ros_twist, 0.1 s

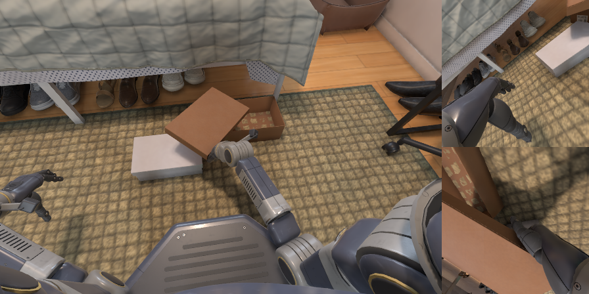R 557 -15 193, 83 53 -17, -13 -10 -99, 0, tips 64 96 79, 22 48 61, 5 46 58, -13 43 53, -29 45 53. L 365 446 262, 0 0 -100, -100 0 0, 96, tips 15 12 123, 21 -106 124, 4 -106 125, -13 -107 122, -28 -104 102. Camera 99 -9 867, 52 -7 -85, -14 -99 0

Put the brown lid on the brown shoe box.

right_twist: {linear: {x: 0.000, y: 0.000, z: 0.000}, angular: {x: 0.00, y: 0.00, z: 0.00}}
right_gripper: {position: 0.000}
right_thumb: {thumb_x: 0.000, thumb_y: 0.000, thumb_z: 0.000}
right_index: {index_x: 0.000, index_y: 0.000, index_z: 0.000}
right_middle: {middle_x: 0.000, middle_y: 0.000, middle_z: 0.000}
right_ring: {ring_x: 0.000, ring_y: 0.000, ring_z: 0.000}
right_little: {little_x: 0.000, little_y: 0.000, little_z: 0.000}
left_twist: {linear: {x: 0.000, y: 0.000, z: 0.000}, angular: {x: 0.00, y: 0.00, z: 0.00}}
left_gripper: {position: 0.096}
left_thumb: {thumb_x: 0.000, thumb_y: 0.000, thumb_z: 0.000}
left_index: {index_x: 0.000, index_y: 0.000, index_z: 0.000}
left_middle: {middle_x: 0.000, middle_y: 0.000, middle_z: 0.000}
left_ring: {ring_x: 0.000, ring_y: 0.000, ring_z: 0.000}
left_little: {little_x: 0.000, little_y: 0.000, little_z: 0.000}
